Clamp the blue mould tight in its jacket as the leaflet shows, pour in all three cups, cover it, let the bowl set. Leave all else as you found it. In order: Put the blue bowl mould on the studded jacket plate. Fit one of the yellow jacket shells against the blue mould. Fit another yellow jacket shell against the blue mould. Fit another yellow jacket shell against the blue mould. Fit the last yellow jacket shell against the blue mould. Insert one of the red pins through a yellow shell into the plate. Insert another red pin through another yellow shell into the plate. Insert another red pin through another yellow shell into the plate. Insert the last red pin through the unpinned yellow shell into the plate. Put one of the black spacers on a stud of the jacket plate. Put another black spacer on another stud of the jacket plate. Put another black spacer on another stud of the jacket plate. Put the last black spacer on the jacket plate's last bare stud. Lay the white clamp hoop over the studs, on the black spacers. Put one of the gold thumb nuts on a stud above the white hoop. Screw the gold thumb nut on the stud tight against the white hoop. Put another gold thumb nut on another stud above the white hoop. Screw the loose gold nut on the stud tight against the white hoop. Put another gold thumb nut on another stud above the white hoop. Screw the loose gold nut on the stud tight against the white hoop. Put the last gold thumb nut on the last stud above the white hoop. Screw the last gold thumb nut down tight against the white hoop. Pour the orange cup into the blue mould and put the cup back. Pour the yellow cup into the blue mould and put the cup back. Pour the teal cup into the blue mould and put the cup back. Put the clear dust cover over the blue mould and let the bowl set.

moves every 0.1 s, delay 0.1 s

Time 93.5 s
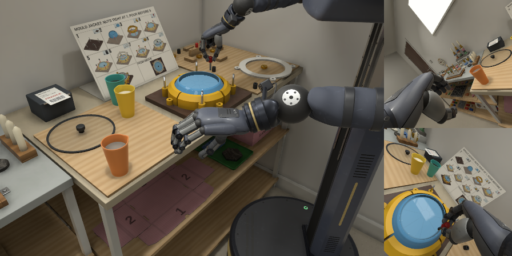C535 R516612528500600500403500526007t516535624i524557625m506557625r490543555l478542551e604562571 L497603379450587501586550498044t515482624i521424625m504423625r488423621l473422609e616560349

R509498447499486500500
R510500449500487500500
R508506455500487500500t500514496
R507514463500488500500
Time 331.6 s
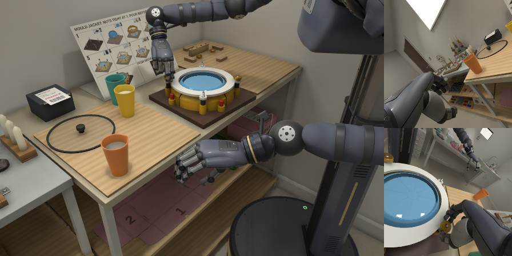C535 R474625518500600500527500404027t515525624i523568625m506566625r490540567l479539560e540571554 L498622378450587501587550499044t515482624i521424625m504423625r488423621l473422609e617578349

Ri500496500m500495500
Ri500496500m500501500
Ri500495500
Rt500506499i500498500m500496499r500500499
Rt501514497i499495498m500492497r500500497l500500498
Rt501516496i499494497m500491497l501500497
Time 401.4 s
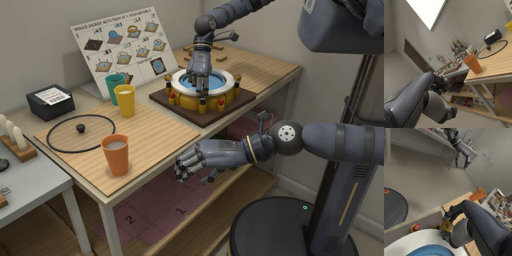C535 R507626486500600500481500402020t514528624i525561625m505566625r490543556l478542551e558569571 L498622378450587501586550499044t515482624i521424625m504423625r488423621l473422609e617579349

Rt500498500i500503500m500503500
Rt501497500i500504500m500503500
Rt501492500i500511500m500508500r500499502l500499501
R500500500i499511500m501505500r500498506l501498505
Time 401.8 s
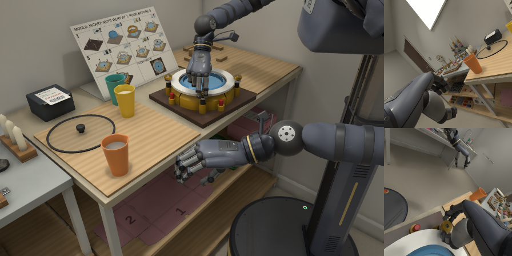C535 R507626486500600500481500402026t514526624i525565625m505569625r490543556l478542551e558569571 L498622378450587501587550499044t515482624i521424625m504423625r488423621l473422609e617579349

Rt501495500i499507500r500499505l500498504
Rt500499500m501501500r500499503l501498504
Rr500500502l501499504
Ri499499500r500500502l501500504
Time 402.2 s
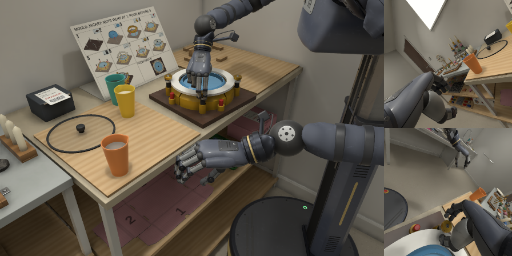C535 R507626486500600500481500402041t515519624i524575625m506574625r490541561l478539556e558569571 L498622378450587501587550499044t515482624i521424625m504423625r488423621l473422609e617579349

Rr500500502
Rr500500502
Rr500500502l500500501
hold
Rr500499501
Rr500499501
hold
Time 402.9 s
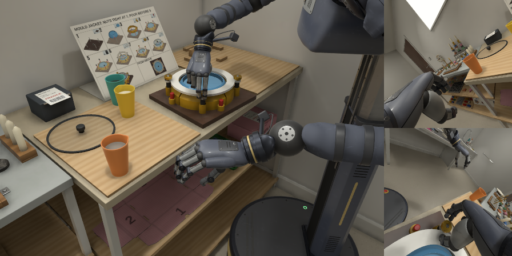C535 R507626486500600500481500402040t515519624i523574625m506575625r490540566l479539560e558569571 L498622378450587501587550499044t515482624i521424625m504423625r488423621l473422609e617579349

hold
R499492500500501500500
R497480501
R488478511500499500500
R477485524500496500500
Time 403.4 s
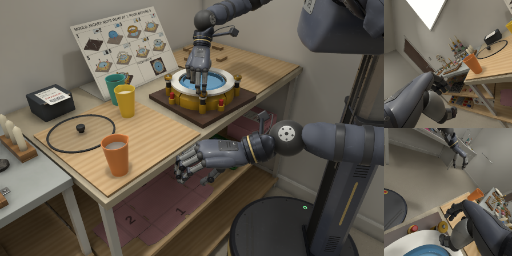C535 R506622486500600500480500402040t515519624i523574625m506575625r490540566l479539560e558567571 L498622378450587501587550499044t515482624i521424625m504423625r488423621l473422609e617579349

R468493533500495500500
R464498537500494500500
R463500539500494500500
R463500539500494500500
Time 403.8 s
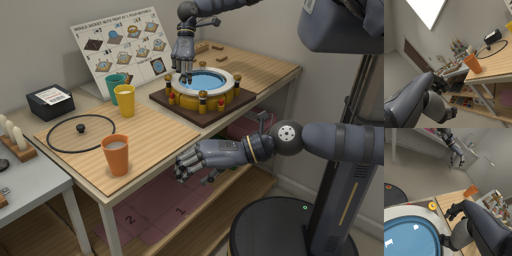C535 R492618501500600500488500401040t515519624i523574625m506575625r490540566l479539560e555563573 L498622378450587501586550499044t515482624i521424625m504423625r488423621l473422609e617579349

R464500537501494500500
R466500535501494500500
R475505527500496500500
R485510515500498501500
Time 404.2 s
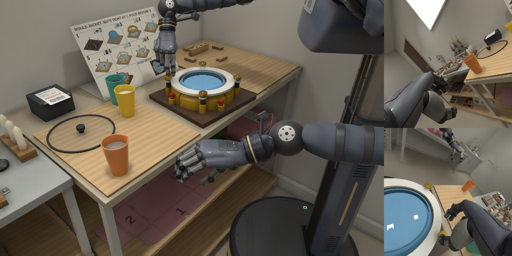C535 R477618517500600500496500400040t515519624i523574625m506575625r490540566l479539560e548561569 L498622378450587501587550499044t515482624i521424625m504423625r488423621l473422609e617579349

R494510506501499501500
hold
hold
R500500500
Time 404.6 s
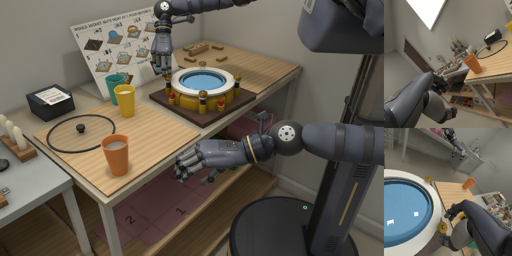C535 R474621519500600500498500400040t515519624i523574625m506575625r490540566l479539560e545562566 L498622378450587501587550499044t515482624i521424625m504423625r488423621l473422609e617579349

hold
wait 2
R501504501
R501507502
R501510501
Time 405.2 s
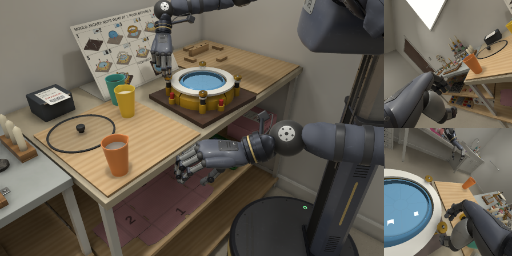C535 R474621520500600501498501400040t515519624i523574625m506575625r490540566l479539560e546562566 L498622378450587501587550499044t515482624i521424625m504423625r488423621l473422609e617579349

R500510500t500503500i500496500m500496500
R500507500t500504500m500495500
R500503500t500504500i500495500m500495500
Rt500503500i500496500m500495500
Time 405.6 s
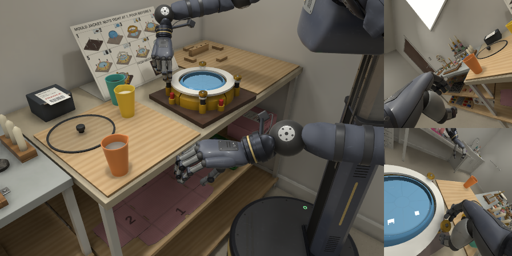C535 R475625520500600501498501400035t515521624i523571625m506572625r490540566l479539560e546564565 L498622378450587501587550499044t515482624i521424625m504423625r488423621l473422609e617579349

Rt500503500i500496500m500495500
Rt500503500i500495500m500495500
Rt500503500i500495500m500500499
Rt500503500i500501500m500501499
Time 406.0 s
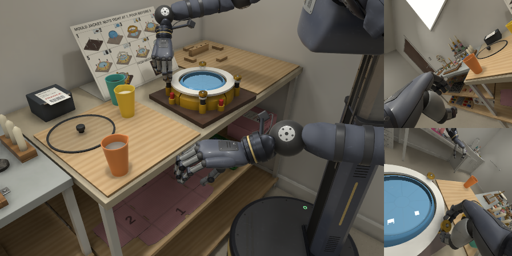C535 R475626520500600500498500400027t515525624i524567625m506567626r490540566l479539560e546564565 L498622377450587501587550499044t515482624i521424625m504423625r488423621l473422609e617579349

Rt500503501i500501500
Rt500504500
Rt500505500
Rt500505499i500496499m500498500
Rt501515496i499491498m500493498r500500498l500500498
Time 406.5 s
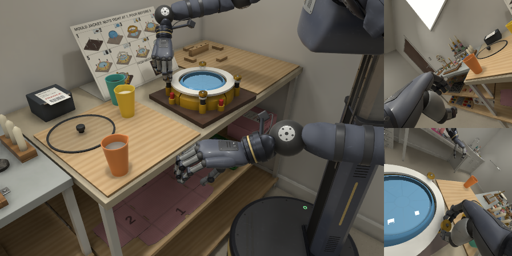C535 R475626520500600501498501400024t515529625i524567626m506568625r490540566l479539560e546564565 L498622378450587501587550499044t515482624i521424625m504423625r488423621l473422609e617579349

Rt502524492i498486496m500488496r500500497
Rt503527489i498486495m499487494l501500497
R500500500500501500500t503528488i498485495m499486494r500500497
R500500500500508500500t503529488r500500497l501501497
R500499500500515500500i497485495m500486495e510497510
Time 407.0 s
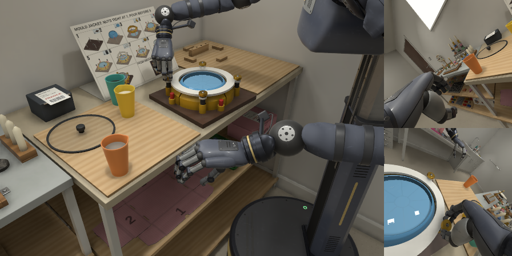C535 R475626520500600501496501400020t515531624i525565625m505566624r490540562l479539556e546564565 L498622378450587501587550499044t515482624i521424625m504423625r488423621l473422609e617579349

R500499499500518500500t504528489r500500497l500500498
R499499500500518500500t506529488i497484495l500500498
R498499500500518500500t508529488m500485494r500501497l500500498
R498499500500516500500t510529488i497485495l500501498
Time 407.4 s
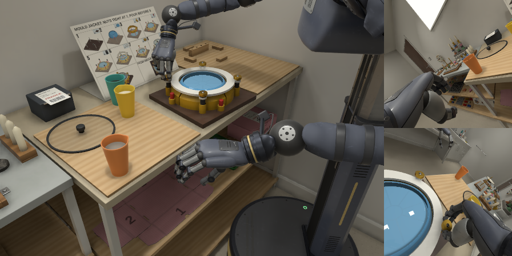C535 R475626520501600501470501405019t510531624i525564625m506567625r490540559l479540554e551563569 L498622378450586501586550499044t515482624i521424625m504423625r488423621l473422609e617578349

R498499500500510501500t511529488l500501498
hold
Rt514530488r499501499l500501499
hold
R498499500500501500500
Rt515530487r500502499
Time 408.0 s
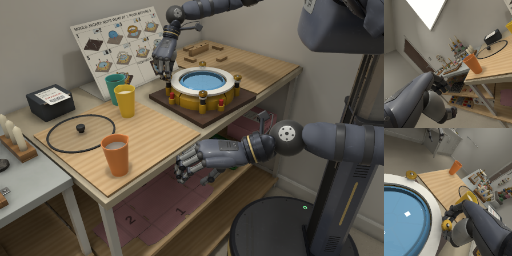C535 R475626520500600500459501409019t509531624i526563625m506566625r490542556l478542551e554563572 L498622378450586501586550499044t515482624i521424625m504423625r488423621l473422609e617578349

Rt512523492i496488496m500489496r500501499 Lt500505500i500496500m500496500r500496500l500495500
Rt504508498i498496499m500496499r500499500 L499500497504498501500t500513500i500488500m500488500r500488500l500490500
Rt500499500i500501500m500501500 L498499493508496502500t500521500i500480500m500480500r500480500l500485498
Rt500498500i501502500m500502500 L497498490512494502500l500489497
R499499500t500497500i501503500m500504500 L496497488515492503500l500491497
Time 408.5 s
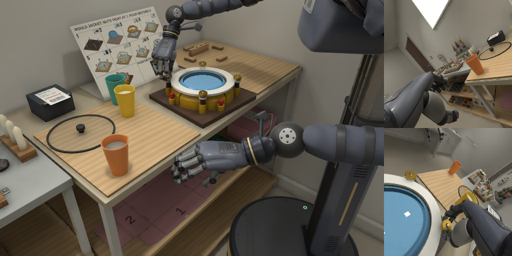C535 R475626520500600500459500409021t509530624i526565625m506567625r490541556l478542551e554563571 L497622376449586504586551505067t515494624i521412626m504412625r488411622l472411609e618579351

R500498500t500497500i500503500m500505500 L495497487516491503500
R500497500t503490500i499508500m500508500r500498502l500498504 L495497486516491503500
R500490501t504492500i498507500m500504500r500499506l500499503 L496498486517492504500
R500481502t504494500r500499505l501498506 L496498487517492504500
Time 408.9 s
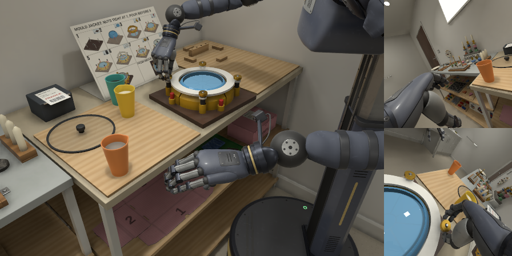C535 R475625520500600500459500409031t510525624i526570625m506573625r490541557l478541552e554563572 L495620371444581517582551527086t515504624i521403625m504403625r488403621l472402606e620581355

R497475506500499500500t503498500l501500503 L496498487516491503500
R494475512500497500500i499500500r500501504l500500503 L496497487516491503500
R489480520500496500500l500500502 L496498487517491503500
R486486525500495500500r500501503 L495498487517491503500
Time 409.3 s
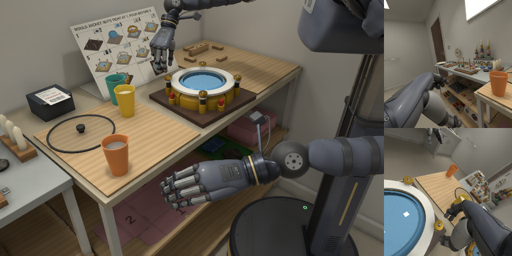C535 R473615523500600501460500408041t514519624i524574625m506575625r490540562l478540557e553559573 L493619366437572529574545550086t515504624i521403625m504403625r488403621l472402605e620584359

R485489528500494499500r500500502 L495498487516491504500
R485490528500494500500l500500501 L496498488516492504500
R486491524500495500500 L496499487516491503500
R489492519500496500500 L496498488516491503500
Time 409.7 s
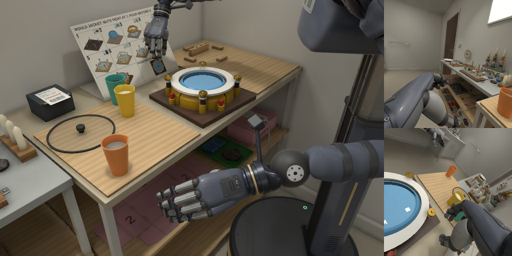C535 R467610534500600500468500405041t514519624i524574625m506575625r490540566l478540559e548556572 L491618361429560537564533569086t515504624i521403625m504403625r488403621l472402605e619587364

R494495511l501499501 L496498488517491503500
L496498488517492503500
L496498488516492504500
R500500500 L496499488515491503500
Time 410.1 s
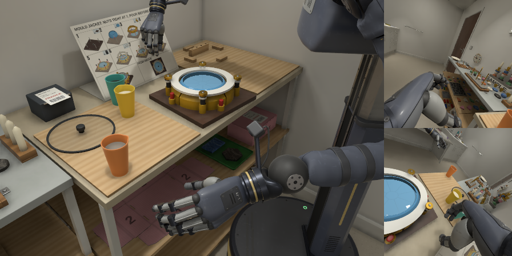C535 R464608540500600500472500404041t514519624i524574625m506575625r490540566l479539560e545555570 L488616355421546541553516583086t515504624i521403625m504403625r488403621l472402605e618590367

L497499491513493502500
L498499494509495502500
L499499496505497501500
hold
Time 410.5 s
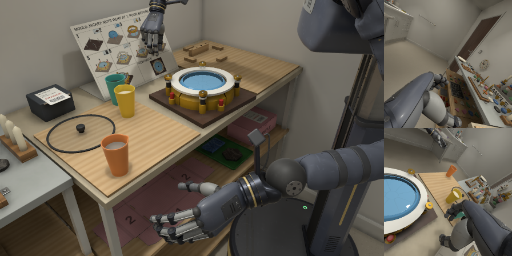C535 R464608540500600500472500404041t514519624i524574625m506575625r490540566l479539560e545555570 L487615351415535540544501590086t515504624i521403625m504403625r488403621l472402605e616593371

hold
hold
B500500496
B500500484
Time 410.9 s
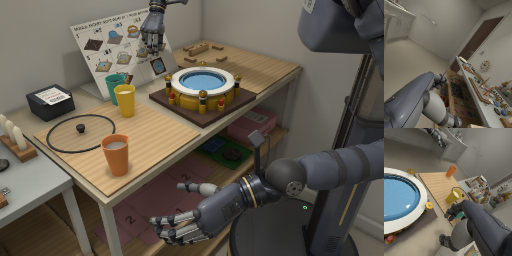C535 R464608540500600500472500404041t514519624i524574625m506575625r490540566l479539560e545555570 L487615351415534540543500590086t515504624i521403625m504403625r488403621l472402605e616593371

B500500466
R501500502 L499500502 B500500450
R502500503 B500500440
L500499502 B500500434
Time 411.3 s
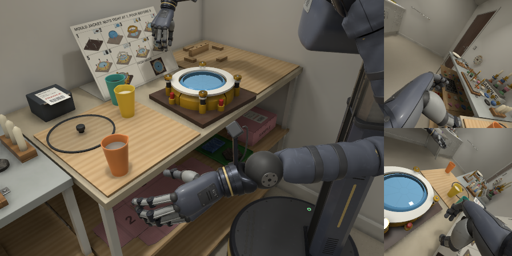C535 R475608555500600500461500408041t514519624i524574625m506575625r490540566l479539560e556555575 L476615365420534550553500585086t515504624i521403625m504403625r488403621l472402605e608593371

R501500501 L500500501500501500500 B500500434
L500500500 B500500438
L501500499500500500500 B500500447
B500500460
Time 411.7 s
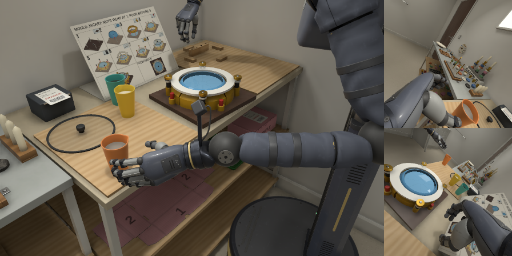C535 R498608578500600500444500417041t514519624i524574625m506575625r490540566l479539560e582555582 L461615392432534565569500572086t515504624i521403625m504403625r488403621l472402605e592593371

R499500499 L500500499 B500500477
R498500498 L500500498
hold
hold
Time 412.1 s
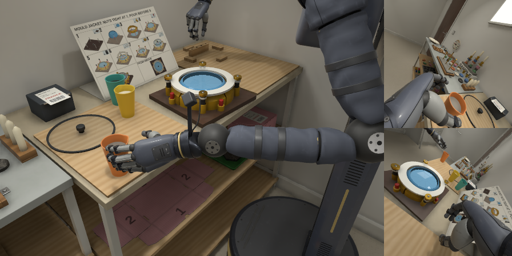C535 R505608584500600500439500421041t514519624i524574625m506575625r490540566l479539560e592555583 L458615400436534569573500568086t515504624i521403625m504403625r488403621l472402605e585593372

L500500499
hold
hold
hold
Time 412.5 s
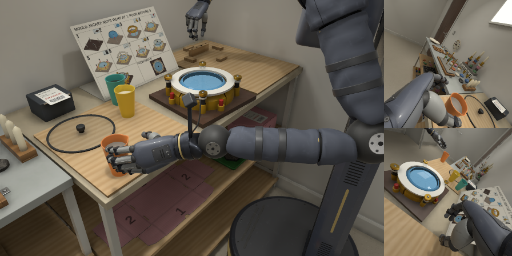C535 R505608584500600500439500421041t514519624i524574625m506575625r490540566l479539560e591555583 L458615399436534568573500569086t515504624i521403625m504403625r488403621l472402605e586593372

hold
L496507504
L492515509
L488521513
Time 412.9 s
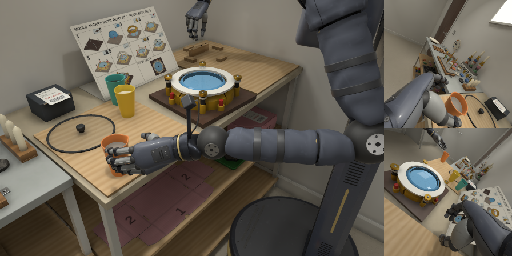C535 R505608584500600500439500421041t514519624i524574625m506575625r490540566l479539560e591555583 L457617401436534569573500569086t515504624i521403625m504403625r488403621l472402605e585594372

L486524515
L486521515
L486516514t500494500i500504500m500505500r500505500l500499500
L487512513t500493500i500505500m500506500
